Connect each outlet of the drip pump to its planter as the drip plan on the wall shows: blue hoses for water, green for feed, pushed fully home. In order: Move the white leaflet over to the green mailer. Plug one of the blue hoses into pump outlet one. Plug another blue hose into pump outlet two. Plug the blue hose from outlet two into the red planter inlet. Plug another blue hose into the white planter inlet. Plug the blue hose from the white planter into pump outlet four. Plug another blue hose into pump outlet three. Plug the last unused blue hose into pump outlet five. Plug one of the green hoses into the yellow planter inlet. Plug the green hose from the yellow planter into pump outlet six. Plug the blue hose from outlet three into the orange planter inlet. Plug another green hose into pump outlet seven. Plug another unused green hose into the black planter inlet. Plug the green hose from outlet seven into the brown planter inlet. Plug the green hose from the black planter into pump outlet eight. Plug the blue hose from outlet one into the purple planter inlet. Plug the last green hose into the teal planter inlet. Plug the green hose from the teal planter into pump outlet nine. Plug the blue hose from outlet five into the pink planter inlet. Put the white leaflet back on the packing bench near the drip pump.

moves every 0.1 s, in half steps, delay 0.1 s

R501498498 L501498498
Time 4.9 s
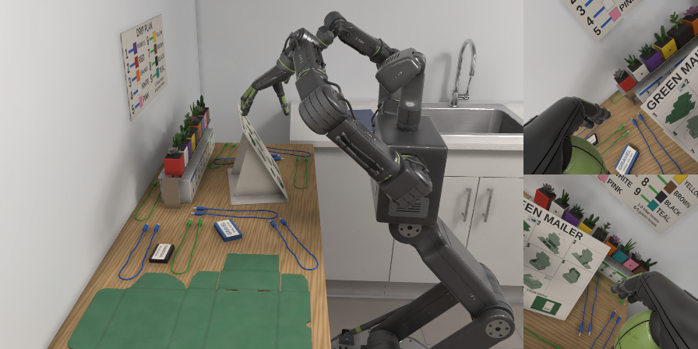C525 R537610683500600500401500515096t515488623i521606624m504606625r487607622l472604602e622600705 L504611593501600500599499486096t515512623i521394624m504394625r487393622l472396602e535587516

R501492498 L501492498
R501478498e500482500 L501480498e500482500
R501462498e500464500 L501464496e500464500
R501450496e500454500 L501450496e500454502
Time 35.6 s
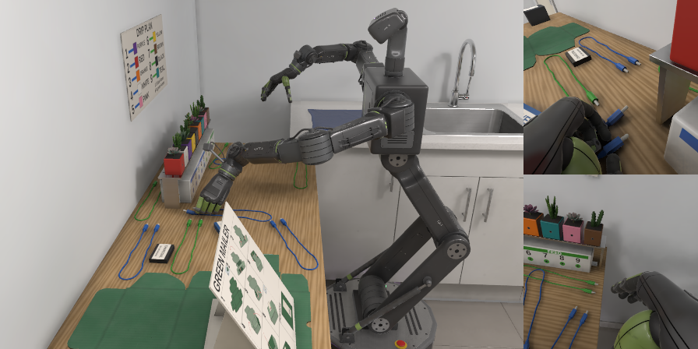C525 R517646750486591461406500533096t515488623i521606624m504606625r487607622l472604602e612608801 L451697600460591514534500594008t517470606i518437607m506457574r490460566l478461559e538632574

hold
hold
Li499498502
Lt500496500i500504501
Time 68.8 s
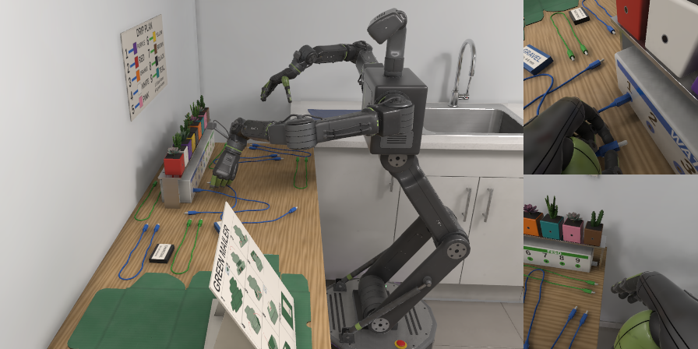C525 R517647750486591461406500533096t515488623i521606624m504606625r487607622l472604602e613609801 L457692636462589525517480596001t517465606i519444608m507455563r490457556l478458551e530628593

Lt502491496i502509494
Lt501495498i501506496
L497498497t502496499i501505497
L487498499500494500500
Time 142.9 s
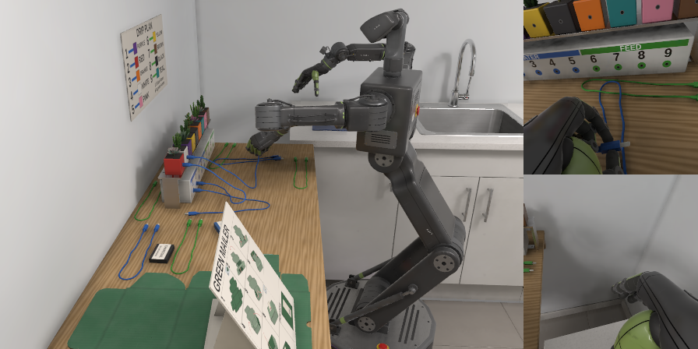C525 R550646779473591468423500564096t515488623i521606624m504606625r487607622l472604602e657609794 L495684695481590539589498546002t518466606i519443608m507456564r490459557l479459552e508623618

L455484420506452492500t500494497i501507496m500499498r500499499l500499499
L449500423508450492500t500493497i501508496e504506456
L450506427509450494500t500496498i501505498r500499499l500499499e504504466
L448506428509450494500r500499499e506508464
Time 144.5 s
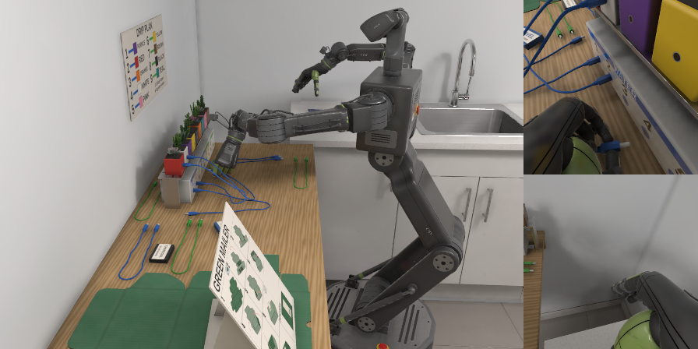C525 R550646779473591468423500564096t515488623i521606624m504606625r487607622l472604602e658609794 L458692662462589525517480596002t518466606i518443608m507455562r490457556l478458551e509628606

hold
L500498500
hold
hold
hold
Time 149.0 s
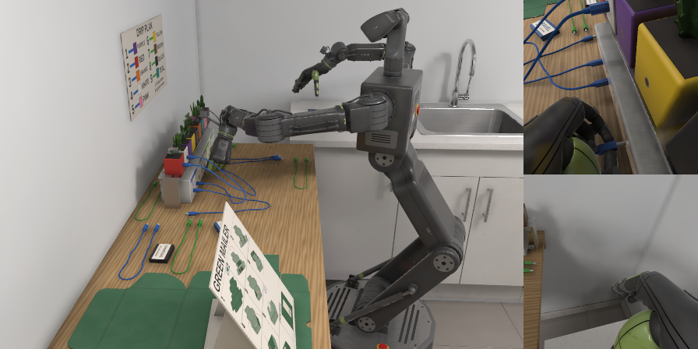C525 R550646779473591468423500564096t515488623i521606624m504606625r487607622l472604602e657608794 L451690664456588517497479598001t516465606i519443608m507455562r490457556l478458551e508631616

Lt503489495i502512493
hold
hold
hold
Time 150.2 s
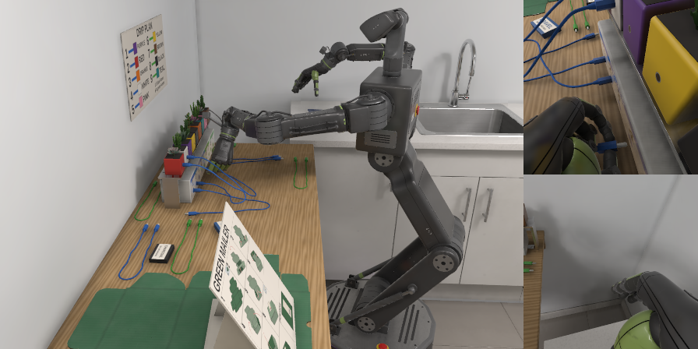C525 R550646779474591468423500564096t515488623i521606624m504606625r487607622l472604602e658609794 L453690664455588518497479598001t516465606i518443608m507455562r490457556l478458551e508632615

hold
Lt501495498
hold
hold
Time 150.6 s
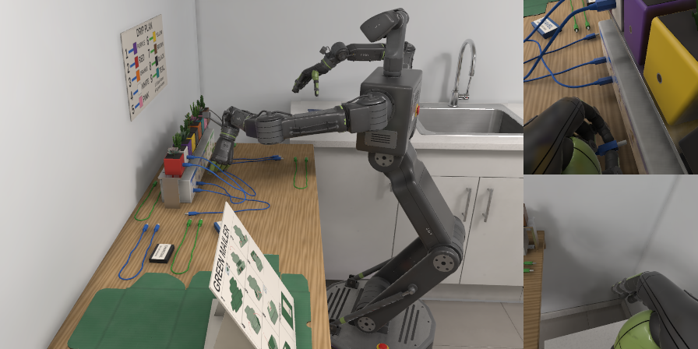C525 R550646779473591468423500564096t515488623i521606624m504606625r487607622l472604602e657609794 L453690664456588518497479598002t517466606i519443609m507455562r490457556l478458551e508632615

hold
L499504494499504496500
L496510491498508492500
L492508492501506494500
L491502496
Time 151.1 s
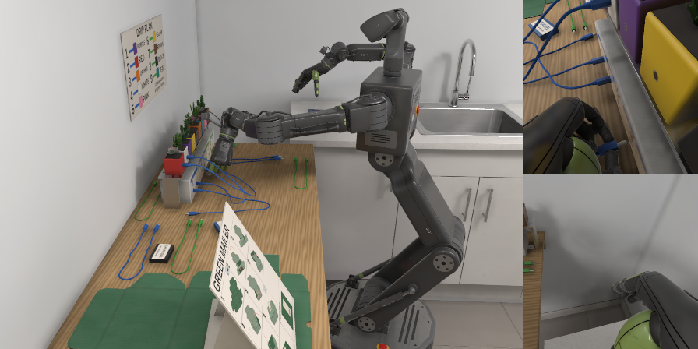C525 R550646779473591468423500564096t515488623i521606624m504606625r487607622l472604602e658609794 L452692663459589519500479598002t517466606i519443609m507455562r490457556l478458551e509632614

L494492499
L499488502
L500496498
L499508494
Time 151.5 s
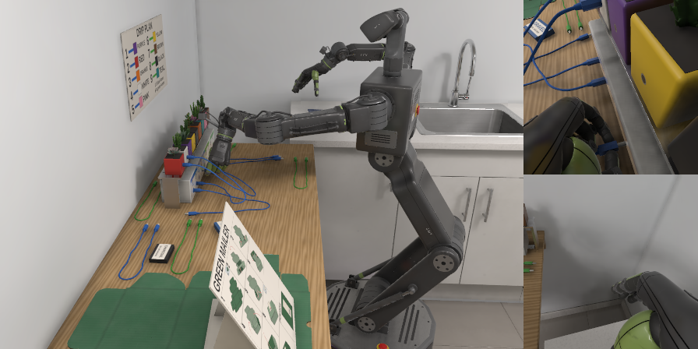C525 R550646779473591468423500564096t515488623i521606624m504606625r487607622l472604602e658609794 L451691663460590519500479598002t517466606i519443608m507455562r490457556l478458551e508632615

L495504497
L496496499
L496494499500498500500t502494498
Lt502493497i501508496
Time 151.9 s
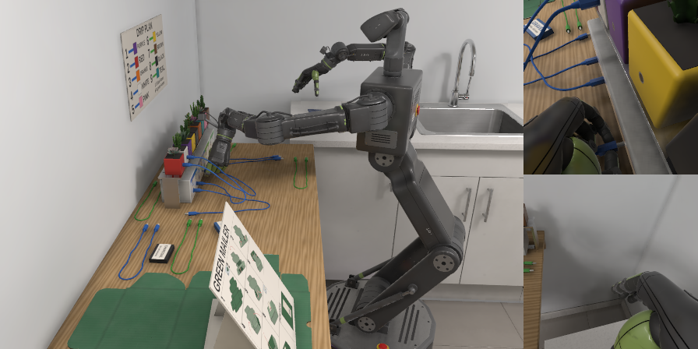C525 R550646779473591468423500564096t515488623i521606624m504606625r487607622l472604602e657609794 L450692663460590519500479598002t516466606i519443608m507455562r490457556l478458551e508632615

Lt502492496i501509495
Lt502491496i501510495
Lt503487494i503513493m500500501r500500501
L496496499t504480489i504519487l500500501
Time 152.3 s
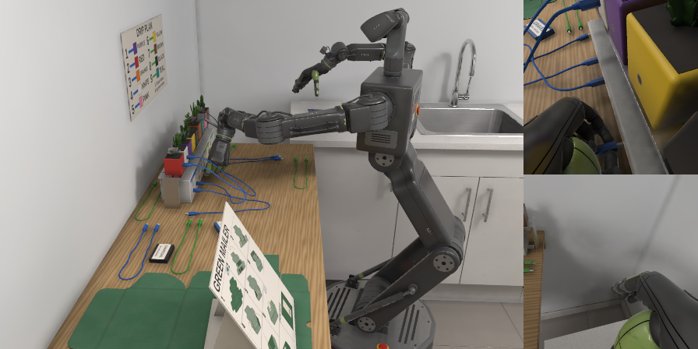C525 R550646779473591468423500564096t515488623i521606624m504606625r487607622l472604602e657608794 L450692663460590519499479598001t516465606i518443608m507455562r490457556l478458551e508632616

L490496500500498500500t504477485i505522483
L488496501500496500500t505477485
L488496501r499499499
L486496501m500500499l501500499
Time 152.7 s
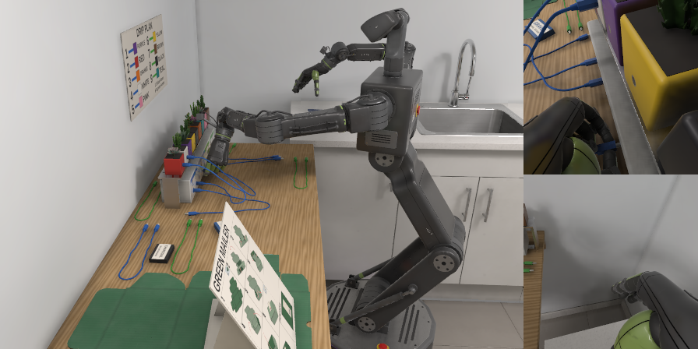C525 R550646779473591468423500564096t515488623i521606624m504606625r487607622l472604602e657608794 L449691663460590518497480598000t515464605i519443608m507455563r490457557l478458552e508632618

L484496502e497492515
L482494502
L480492503
L480492503
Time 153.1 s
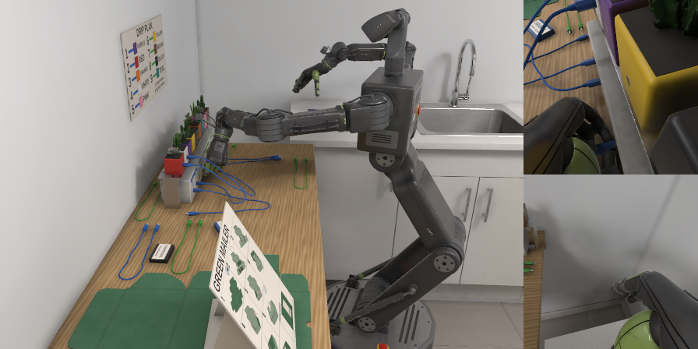C525 R551646779473591468423500564096t515488623i521606624m504606625r487607622l472604602e657608794 L448692663460590517497480598000t514463605i519443608m507455562r490457556l478458551e508632619

L478492503
L481490505
L482490504
L490492500500506502500
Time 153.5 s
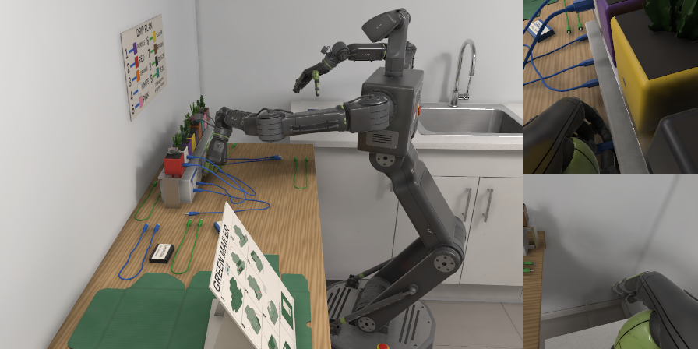C525 R551646779473591468423500564096t515488623i521606624m504606625r487607622l472604602e657608794 L448691663460590517497480598000t513463605i519443608m507455562r490457556l478458551e508632619

L497494497500510502500t508479487l499500500
L499494496502508501500t506485492i503517489m500501503r500501502l500501501
L498494499502504500500t504497499i501504496m500502507r500501503l501502505
L496494499500502500500t503506501i499494499m499500508r500502508l501501505
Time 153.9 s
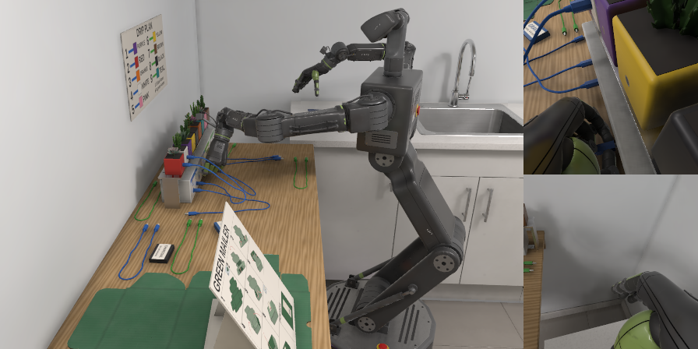C525 R550646779473591468423500564096t515488623i521606624m504606625r487607622l472604602e657608794 L448691663460590520502479598000t514464605i519443608m507456564r490457557l478459551e508631616

Lt503507502i498493499m499499507r500501505l501502507
Lt503507502i499493500m500500506
Lt501503501i499497501m500500502r500500502
Lt501502500i500500501m500500501
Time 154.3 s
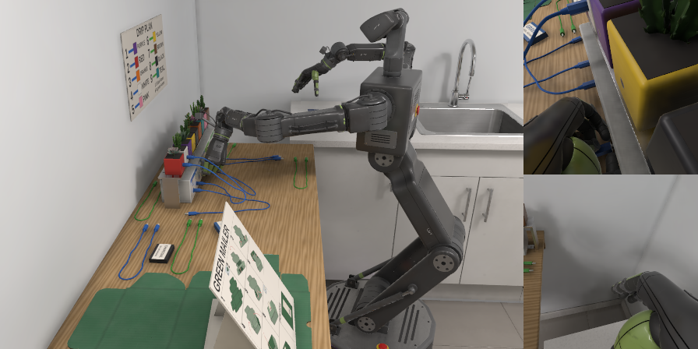C525 R550646779474591468423500564096t515488623i521606624m504606625r487607622l472604602e657609794 L448691664460590520502479598009t517470607i518435607m506456574r490459563l479461559e508631616

L503496497m500500501r500500502
L509494496500504502500i500501500
L516490496500506502500
L519488495499508502500t500499500r500501501
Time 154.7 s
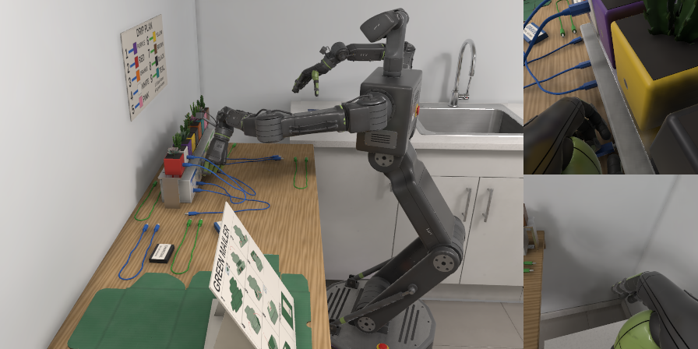C525 R550646779474591468423500564096t515488623i521606624m504606625r487607622l472604602e657609794 L449690663460589521504479598010t518471606i518435608m506456574r490459565l479461559e508631614

L519488495499508504500
L513492495
hold
hold
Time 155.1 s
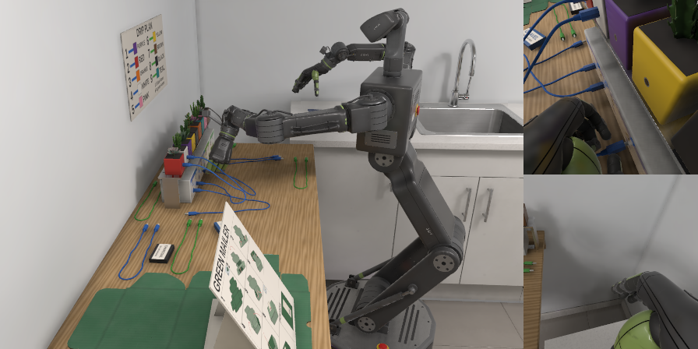C525 R550646779473591468423500564096t515488623i521606624m504606625r487607622l472604602e658609794 L452688663459588522509480598009t518470607i517435608m506456574r490460566l479461559e509630611

hold
hold
L496506499
L492514500502498500500
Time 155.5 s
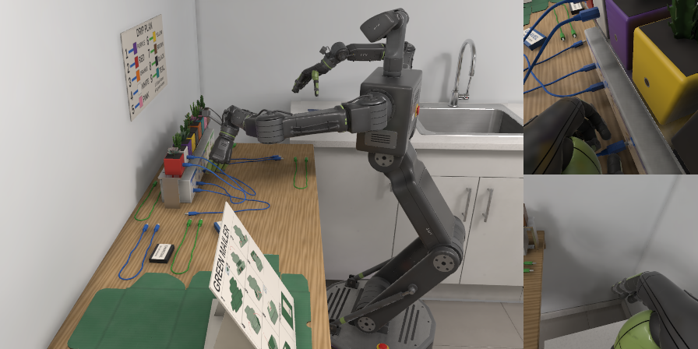C525 R550646779474591468423500564096t515488623i521606624m504606625r487607622l472604602e658609794 L452689663459589522509480598009t518470607i517435608m506456574r490460566l479461559e508630612

L494516499
L498514499500498500500
hold
hold
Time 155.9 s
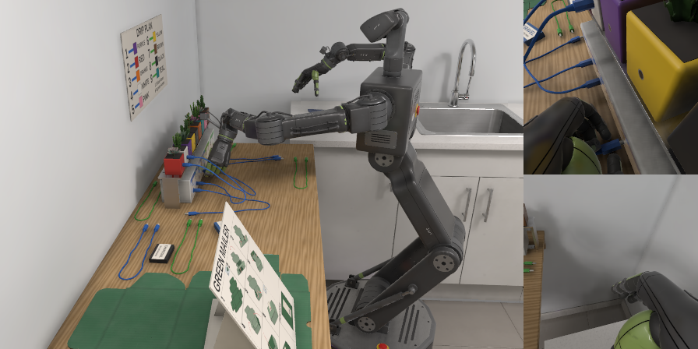C525 R550646779473591468423500564096t515488623i521606624m504606625r487607622l472604602e658609794 L450692663459589522507480598009t518470607i517435608m506456574r490460566l479461559e509632613

L501498498t500495500i501505500
hold
Li501505500
Lt500499500i501505500
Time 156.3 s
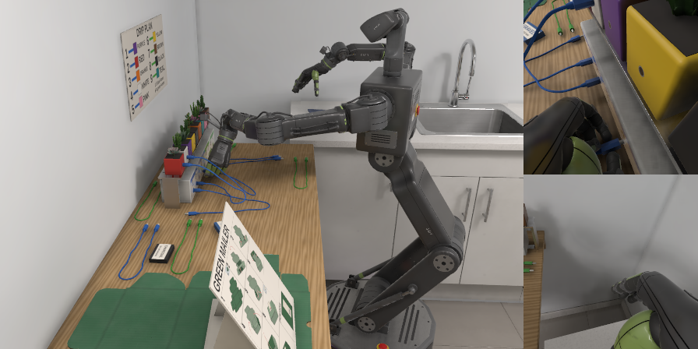C525 R550646779473591468423500564096t515488623i521606624m504606625r487607622l472604602e658609794 L450692663459589522507480598004t518467607i518440608m506456574r490460566l479461559e509632613

Lt499503500i500505500
Lt500498498i500504498m500500499
Lt501488493i502511492m500500497r500500498l500499498
Lt503479487i504518486r500500497l501500497
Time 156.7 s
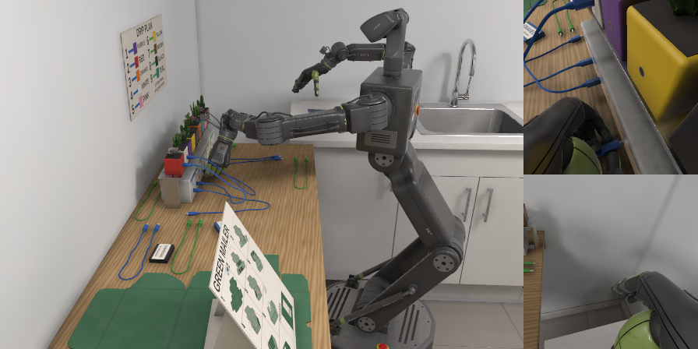C525 R550646779473591468423500564096t515488623i521606624m504606625r487607622l472604602e657609794 L450692663459589522507480598002t518467606i518443608m506456574r490460566l479461559e509632613

Lt503478487i504519486m500500497l501499497
L502496500500494500500t503478487i504520486m500500497r500500497l501499497
L502494500500488500500m500500497r500500497
L498494500500486500500i504521486m500500497l500500498
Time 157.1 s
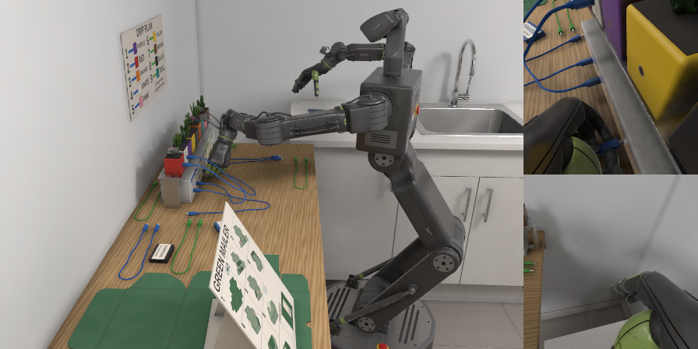C525 R550646779474591468423500564096t515488623i521606624m504606625r487607622l472604602e658609794 L450692663458589520504480598000t518464605i519443607m506456570r490460562l479460555e508632615

L496496501500486500500t503478486i504522485m500500497r500499497l500500498
L492496500500488500500
L490498500500490500500m500500497r500499497l500499498
L486498501500492502500
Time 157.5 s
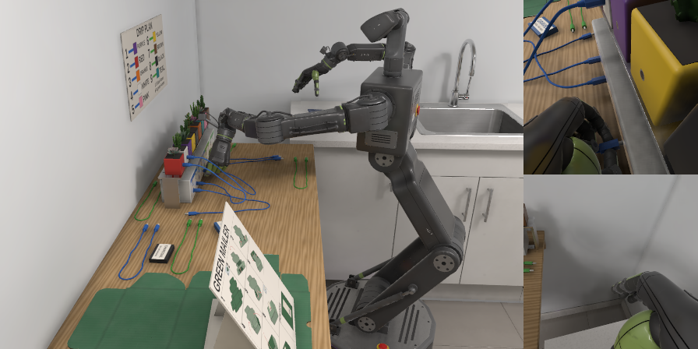C525 R550646779473591468423500564096t515488623i521606624m504606625r487607622l472604602e657608794 L450692663457589516495480598000t516464605i519443608m506456566r490459559l479460553e508633619

L484496500
L482496500i505523484m500499498r500499499l500499499
L478496503
L483498506502502500500
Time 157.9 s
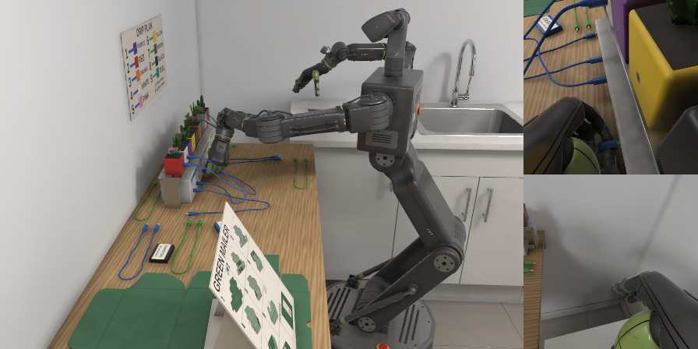C525 R550646779473591468423500564096t515488623i521606624m504606625r487607622l472604602e657608794 L448692664456589514492480598000t515463604i519443608m506455563r490458557l478459552e508633621

L485496508r500499499e499490513
L485494506
L484492504
L485492499
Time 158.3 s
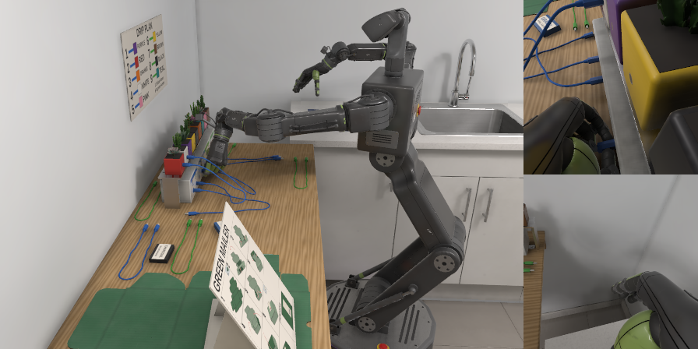C525 R551646779473591468423500564096t515488623i521606624m504606625r487607622l472604602e657608794 L448692664457589515492480598000t514462604i518442608m506455563r490457556l478458551e508632621

L485494497
L485496497
L485498497
L486500501
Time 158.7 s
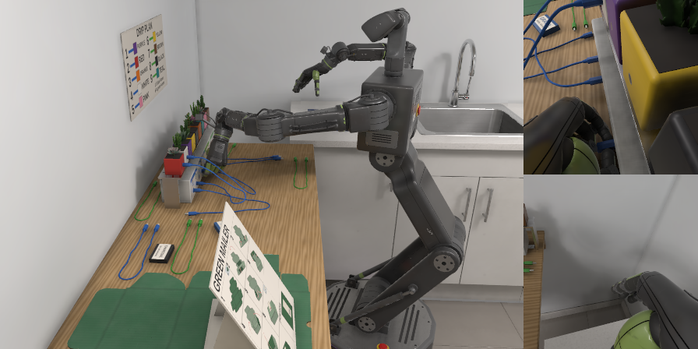C525 R551646779473591468423500564096t515488623i521606624m504606625r487607622l472604602e657608794 L448692664457589515492479598000t514462604i518443608m506455563r490457556l478458551e508632621

L487500505
L487498507
L488496509500502500500
L496494501500508500500
